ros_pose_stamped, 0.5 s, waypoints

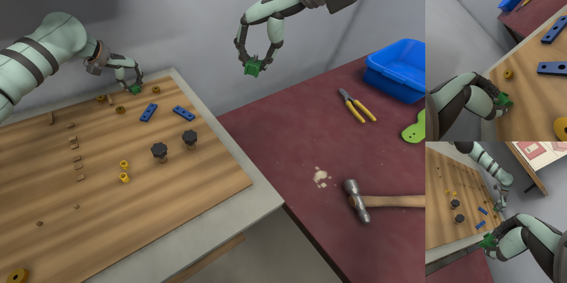R 565 -75 215, 0 0 -100, 50 87 0, 20, tips 13 22 104, 17 54 105, 4 55 105. L 746 245 32, 0 0 -100, -72 70 0, 20, tips 13 -22 104, 17 -54 105, 3 -54 105. Base. Head 0 34. Camera 235 0 400, 62 0 -78, 0 -100 0
right_pose: {position: {x: 0.5652, y: -0.0749, z: 0.2149}, orientation: {x: -0.257, y: -0.966, z: 0.000, w: 0.001}}
right_gripper: {position: 0.0197}
right_thumb: {thumb_x: 0.0125, thumb_y: 0.0220, thumb_z: 0.1044}
right_index: {index_x: 0.0174, index_y: 0.0538, index_z: 0.1054}
right_middle: {middle_x: 0.0041, middle_y: 0.0550, middle_z: 0.1049}
left_pose: {position: {x: 0.7459, y: 0.2455, z: 0.0319}, orientation: {x: 0.390, y: -0.921, z: 0.000, w: 0.000}}
left_gripper: {position: 0.0197}
left_thumb: {thumb_x: 0.0126, thumb_y: -0.0219, thumb_z: 0.1042}
left_index: {index_x: 0.0175, index_y: -0.0540, index_z: 0.1052}
left_middle: {middle_x: 0.0029, middle_y: -0.0544, middle_z: 0.1052}
base: {forward: 0.0000, left: 0.0000, turn_left: 0.000}
head: {pan: 0.000, tilt: 0.601}

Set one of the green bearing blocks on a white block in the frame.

right_pose: {position: {x: 0.6366, y: -0.0781, z: 0.2153}, orientation: {x: -0.258, y: -0.966, z: 0.000, w: 0.000}}
right_gripper: {position: 0.0047}
right_thumb: {thumb_x: 0.0149, thumb_y: 0.0424, thumb_z: 0.0982}
right_index: {index_x: 0.0168, index_y: 0.0393, index_z: 0.1005}
right_middle: {middle_x: 0.0042, middle_y: 0.0486, middle_z: 0.1027}
left_pose: {position: {x: 0.7163, y: 0.2284, z: 0.0616}, orientation: {x: 0.390, y: -0.921, z: 0.001, w: 0.000}}
left_gripper: {position: 0.0049}
left_thumb: {thumb_x: 0.0146, thumb_y: -0.0416, thumb_z: 0.0979}
left_index: {index_x: 0.0169, index_y: -0.0409, index_z: 0.1010}
left_middle: {middle_x: 0.0032, middle_y: -0.0476, middle_z: 0.1029}
